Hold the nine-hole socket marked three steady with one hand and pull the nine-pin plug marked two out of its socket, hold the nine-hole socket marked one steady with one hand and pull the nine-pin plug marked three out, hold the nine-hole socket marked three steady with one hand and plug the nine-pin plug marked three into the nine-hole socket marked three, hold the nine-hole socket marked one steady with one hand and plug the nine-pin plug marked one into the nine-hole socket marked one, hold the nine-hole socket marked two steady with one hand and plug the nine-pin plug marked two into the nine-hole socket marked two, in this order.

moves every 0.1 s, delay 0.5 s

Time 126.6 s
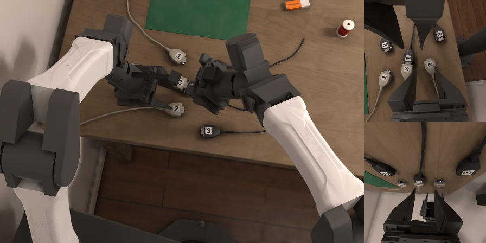C575 R504701322431566528463501407044 L491701320550586495482505402044

R498509500 L499505504
hold
L499504500498501499500
hold
hold
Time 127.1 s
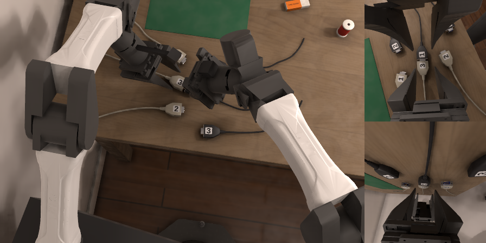C575 R502703326432566532458501409044 L491704331549586485465504407044

hold
R498511498 L504509497
R497514499497501499500 L508515495498500500500
R497517499 L508520494497499500500
R496519500 L509522493
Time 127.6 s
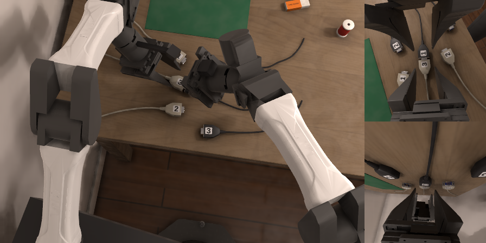C575 R502703326432566533457501410044 L491704332549586484463504407044

R496518500499501500500 L508521493
R496515501 L507517494
R497513499 L504514495
R497510498 L503512497
R498508499 L502510497
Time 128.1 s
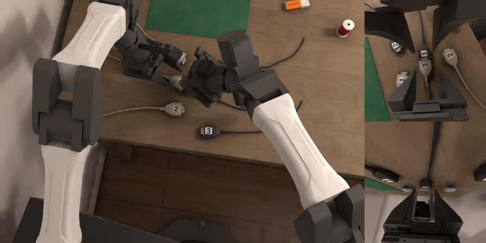C575 R501706327433566532457500410044 L493707332549586484463504407044

hold
R499508499499501499460 L503509497498499500460
R499509499499501499460 L503510497498499500460
R499509499499501499469 L502510496498500500464
hold
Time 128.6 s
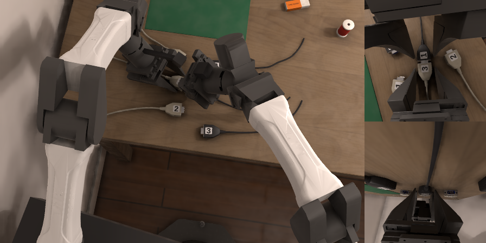C575 R500709327432566533457500410044 L495711331549586484463504407044

L502509496498500500500
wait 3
L502510496
hold
hold
R508518495495502497500 L493513502500499503500
R517528491492504494500 L484516509502497506500
R527540484486506490500 L471520518506495511500
R541553476481508485500 L455524528509493515500
R555566467475511481500 L439527537512491520500
R568576459470513477500 L425530546515488525500
R576581454468514474500 L415532551517486528500
R581584450466514473500 L409532554517486530500
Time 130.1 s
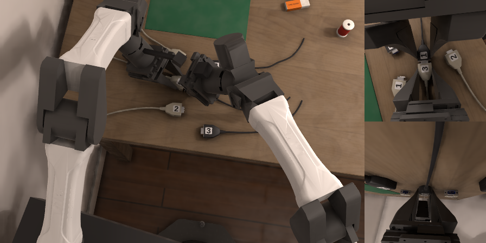C575 R501710328433566533456501410030 L494711332549586485464504407030

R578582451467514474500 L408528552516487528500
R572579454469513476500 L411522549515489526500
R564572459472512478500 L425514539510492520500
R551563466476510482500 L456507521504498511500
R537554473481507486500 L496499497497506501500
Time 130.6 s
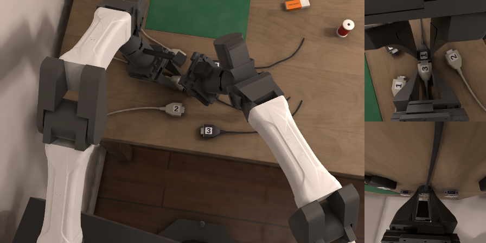C575 R502711328434568533456500410030 L492712333548587486465504407030

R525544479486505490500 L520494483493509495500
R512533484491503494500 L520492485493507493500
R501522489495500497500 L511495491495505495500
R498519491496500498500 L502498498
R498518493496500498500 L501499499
